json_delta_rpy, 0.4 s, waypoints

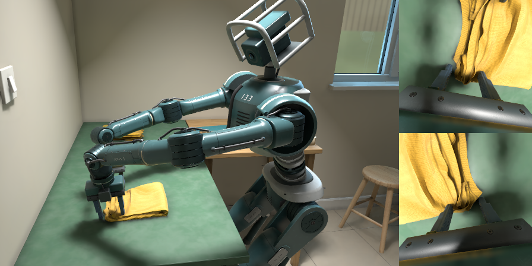R 567 -18 18, -14 9 -99, 99 4 -14, 58. L 560 130 24, -12 -14 -98, -99 -4 13, 58. Base. Camera 436 1079 616, -15 -93 -33, -99 15 3

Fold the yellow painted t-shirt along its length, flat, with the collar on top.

{"right": {"position": {"x": -0.1, "y": 0.0, "z": -5.1}, "rotation": {"roll": 0.5, "pitch": 0.1, "yaw": 0.0}}, "left": {"position": {"x": 0.1, "y": 0.5, "z": -5.3}, "rotation": {"roll": -0.1, "pitch": -0.1, "yaw": 0.0}}, "base": {"forward": -0.2, "left": 0.1, "turn_left": 0.0}}
